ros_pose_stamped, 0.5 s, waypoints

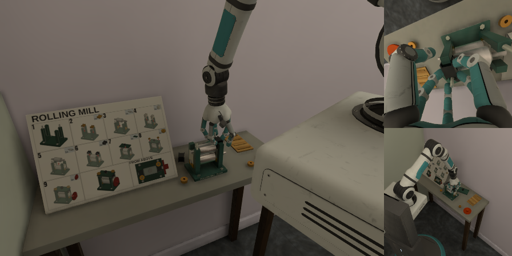R 558 -149 933, -2 -11 -99, 100 4 -2, 64, tips 0 -51 146, 25 -8 145, 16 21 146, -25 35 147, -14 -5 149. Base. Camera 45 405 1364, 68 -57 -46, -64 -77 0
pose: {position: {x: 0.5581, y: -0.1490, z: 0.9326}, orientation: {x: 0.692, y: 0.720, z: -0.045, w: 0.032}}
gripper: {position: 0.0640}
thumb: {thumb_x: 0.0000, thumb_y: -0.0507, thumb_z: 0.1464}
index: {index_x: 0.0249, index_y: -0.0078, index_z: 0.1453}
middle: {middle_x: 0.0161, middle_y: 0.0208, middle_z: 0.1458}
ring: {ring_x: -0.0253, ring_y: 0.0349, ring_z: 0.1466}
little: {little_x: -0.0144, little_y: -0.0048, little_z: 0.1489}
base: {forward: 0.0000, left: 0.0000, turn_left: 0.000}

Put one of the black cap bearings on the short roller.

pose: {position: {x: 0.5578, y: -0.1484, z: 0.9327}, orientation: {x: 0.692, y: 0.720, z: -0.045, w: 0.032}}
gripper: {position: 0.0667}
thumb: {thumb_x: 0.0000, thumb_y: -0.0427, thumb_z: 0.1464}
index: {index_x: 0.0333, index_y: -0.0104, index_z: 0.1432}
middle: {middle_x: 0.0210, middle_y: 0.0278, middle_z: 0.1438}
ring: {ring_x: -0.0273, ring_y: 0.0379, ring_z: 0.1466}
little: {little_x: -0.0225, little_y: -0.0078, little_z: 0.1489}
base: {forward: -0.0001, left: -0.0001, turn_left: 0.000}
